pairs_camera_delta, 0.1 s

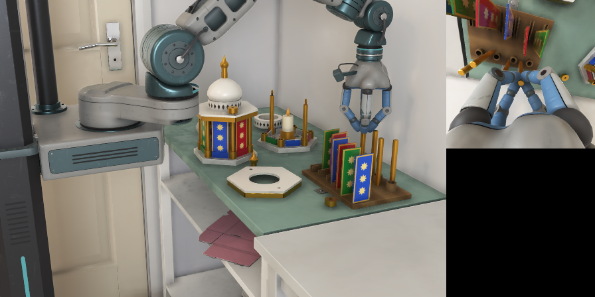R 338 -56 1423, 1 95 33, 19 -32 93, 6, tips 0 -12 157, 13 0 156, 0 13 157, -12 0 157. Base. Camera 1304, -1 -95 -33

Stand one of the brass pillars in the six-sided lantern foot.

position x=+0 y=-25 z=-8 grip=-6 thumb thumb_x=+0 thumb_y=+16 thumb_z=-10 index index_x=-24 index_y=+0 index_z=-15 middle middle_x=+0 middle_y=-25 middle_z=-16 ring ring_x=+24 ring_y=+0 ring_z=-15 | base forward=+0 left=+0 turn_left=+0.0
